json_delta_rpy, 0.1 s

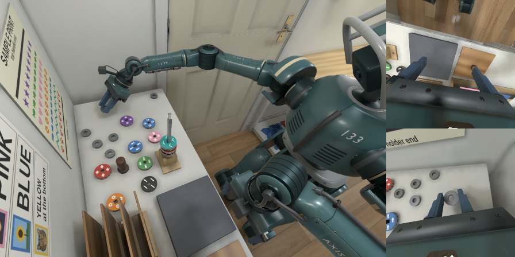R 673 -499 55, 69 14 -71, 20 -98 -1, 34. L 435 84 167, 0 0 -100, 0 100 0, 110. Base. Camera 646 120 637, -36 -52 -77, -90 43 13

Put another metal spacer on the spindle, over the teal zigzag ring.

{"right": {"position": {"x": -11.8, "y": 16.5, "z": 17.9}, "rotation": {"roll": 0.0, "pitch": -0.1, "yaw": 1.0}, "grip": 0.23}}
